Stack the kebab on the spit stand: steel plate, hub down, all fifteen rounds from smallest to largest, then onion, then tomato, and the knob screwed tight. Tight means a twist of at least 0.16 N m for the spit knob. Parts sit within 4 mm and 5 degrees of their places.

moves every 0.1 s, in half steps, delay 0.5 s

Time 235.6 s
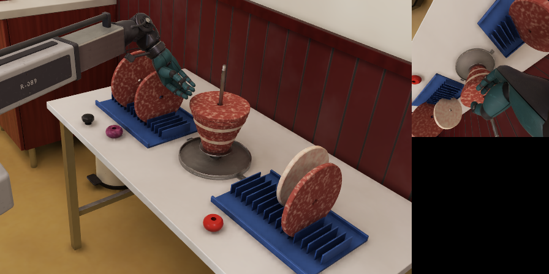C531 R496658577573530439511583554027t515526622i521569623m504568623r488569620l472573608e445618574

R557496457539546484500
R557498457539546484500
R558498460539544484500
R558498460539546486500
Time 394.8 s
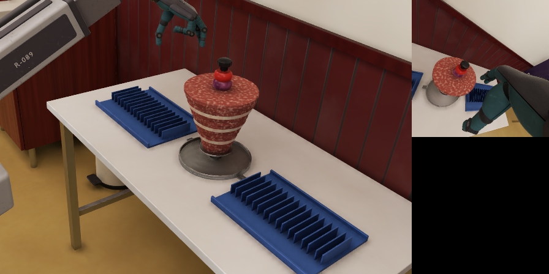C531 R490612560500600500599500516093t515490622i524604619m506605623r492531578l482532570e447573536

hold
hold
hold
hold
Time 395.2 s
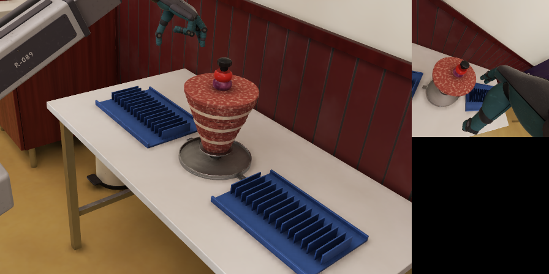C531 R490612560500600500599500515093t515490622i524604619m506605623r492531578l482532570e447573536

done
